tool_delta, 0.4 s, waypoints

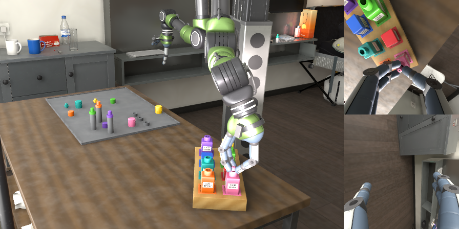R -65 455 2177, -33 77 54, -40 -63 66, 126, tips 0 -75 146, 12 74 147, -12 74 147. L 170 467 845, -12 99 7, 79 14 -60, 3, tips 0 9 145, 12 -10 147, -12 -11 147. Base. Camera 574, 1 36 93, 100 -2 0

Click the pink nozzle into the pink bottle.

R500500499500500500500 L502498510501501500497t500496499i500506498m500505498 B500500500
